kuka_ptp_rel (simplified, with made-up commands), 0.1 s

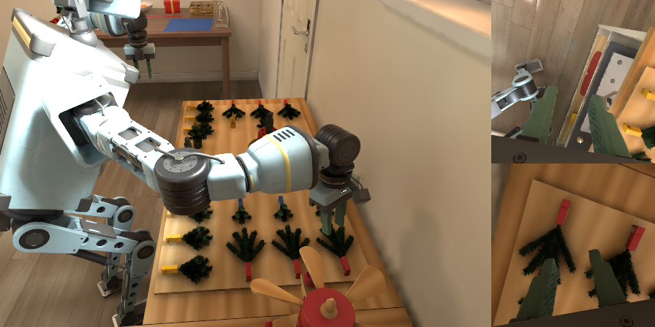R joints 131 86 -96 73 -100 91 76, 419 -719 126, 0 -17 -99, -100 0 0, 34. L joints 140 65 -94 133 -76 94 131, 378 267 175, -1 0 -100, 89 -46 -1, 34. Torso joints 335. Base. Camera -53 -1013 700, 47 64 -61, 80 -59 0

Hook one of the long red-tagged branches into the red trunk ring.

R: PTP_REL {A1 0.29, A2 -3.02, A3 -3.27, A4 -6.80, A5 1.78, A6 -0.99, A7 5.32}
L: PTP_REL {A1 0.30, A2 0.00, A3 0.37, A4 -0.03, A5 0.39, A6 0.32, A7 0.04}
SET_torso({t1 -2.7})
